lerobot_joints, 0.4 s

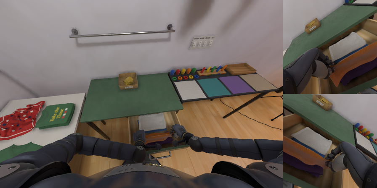R joints 31 64 -99 115 -24 -42 107, 326 -228 836, 2 14 -99, 99 15 4, 0, tips 15 34 124, 22 49 125, 6 51 126, -13 47 121, -27 49 109. L joints 27 19 -101 106 -17 -89 112, 294 -15 836, 6 -14 -99, -99 -15 -4, 0, tips 17 -33 124, 21 -48 125, 3 -44 124, -13 -47 122, -27 -49 110. Torso joints 863. Base. Head 0 52. Camera 125 0 1567, 62 0 -79, 0 -100 0
{"right_j1.pos": 31.5, "right_j2.pos": 64.0, "right_j3.pos": -99.0, "right_j4.pos": 115.1, "right_j5.pos": -23.6, "right_j6.pos": -42.2, "right_j7.pos": 106.9, "right_grip.pos": 0, "right_thumb_x.pos": 14.5, "right_thumb_y.pos": 34.1, "right_thumb_z.pos": 124.2, "right_index_x.pos": 22.0, "right_index_y.pos": 48.6, "right_index_z.pos": 125.1, "right_middle_x.pos": 6.2, "right_middle_y.pos": 50.6, "right_middle_z.pos": 126.1, "right_ring_x.pos": -12.5, "right_ring_y.pos": 47.0, "right_ring_z.pos": 121.4, "right_little_x.pos": -27.4, "right_little_y.pos": 49.0, "right_little_z.pos": 109.1, "left_j1.pos": 27.2, "left_j2.pos": 19.2, "left_j3.pos": -100.9, "left_j4.pos": 106.4, "left_j5.pos": -16.5, "left_j6.pos": -88.6, "left_j7.pos": 112.4, "left_grip.pos": 0, "left_thumb_x.pos": 16.8, "left_thumb_y.pos": -32.9, "left_thumb_z.pos": 123.5, "left_index_x.pos": 20.9, "left_index_y.pos": -48.2, "left_index_z.pos": 124.9, "left_middle_x.pos": 3.0, "left_middle_y.pos": -44.4, "left_middle_z.pos": 124.1, "left_ring_x.pos": -12.7, "left_ring_y.pos": -46.9, "left_ring_z.pos": 121.8, "left_little_x.pos": -27.1, "left_little_y.pos": -49.1, "left_little_z.pos": 109.6, "t1.pos": 862.9, "forward.pos": 0.0, "left.pos": 0.0, "turn_left.pos": 0.0, "pan.pos": 0.0, "tilt.pos": 52.0}

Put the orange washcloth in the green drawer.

{"right_j1.pos": 27.6, "right_j2.pos": 62.7, "right_j3.pos": -98.9, "right_j4.pos": 112.2, "right_j5.pos": -26.9, "right_j6.pos": -41.5, "right_j7.pos": 109.4, "right_grip.pos": 0, "right_thumb_x.pos": 19.8, "right_thumb_y.pos": 69.8, "right_thumb_z.pos": 107.0, "right_index_x.pos": 18.1, "right_index_y.pos": 28.7, "right_index_z.pos": 115.0, "right_middle_x.pos": 5.0, "right_middle_y.pos": 38.3, "right_middle_z.pos": 119.6, "right_ring_x.pos": -12.7, "right_ring_y.pos": 47.5, "right_ring_z.pos": 121.5, "right_little_x.pos": -27.5, "right_little_y.pos": 49.1, "right_little_z.pos": 109.2, "left_j1.pos": 24.1, "left_j2.pos": 18.2, "left_j3.pos": -102.0, "left_j4.pos": 102.9, "left_j5.pos": -18.3, "left_j6.pos": -86.8, "left_j7.pos": 114.2, "left_grip.pos": 1, "left_thumb_x.pos": 19.3, "left_thumb_y.pos": -64.7, "left_thumb_z.pos": 109.4, "left_index_x.pos": 18.7, "left_index_y.pos": -28.8, "left_index_z.pos": 115.1, "left_middle_x.pos": 5.2, "left_middle_y.pos": -37.0, "left_middle_z.pos": 120.0, "left_ring_x.pos": -12.8, "left_ring_y.pos": -47.7, "left_ring_z.pos": 121.9, "left_little_x.pos": -27.5, "left_little_y.pos": -49.6, "left_little_z.pos": 109.6, "t1.pos": 862.9, "forward.pos": 0.0, "left.pos": 0.0, "turn_left.pos": 0.0, "pan.pos": 0.1, "tilt.pos": 51.9}
